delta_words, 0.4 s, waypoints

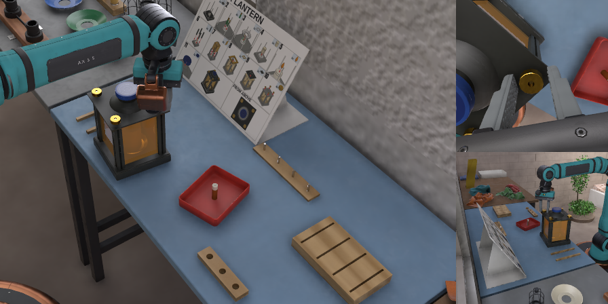R -123 1088 1264, 0 100 0, 100 0 -8, 34. Base. Camera 2105, 3 70 71, 100 -4 0

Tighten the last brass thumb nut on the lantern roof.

R up 1 ccw 59 B500500500
